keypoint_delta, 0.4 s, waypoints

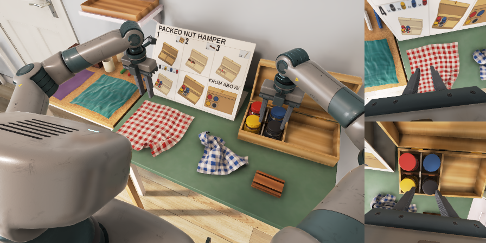R 297 676 584, 0 100 0, 88 0 -48, 68. L -182 645 737, 2 100 1, 87 -1 -49, 34. Base. Camera 1569, -4 75 66, 100 5 0

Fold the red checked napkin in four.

R393496485530499534469501470 L434510455500497480538501519 B500500500
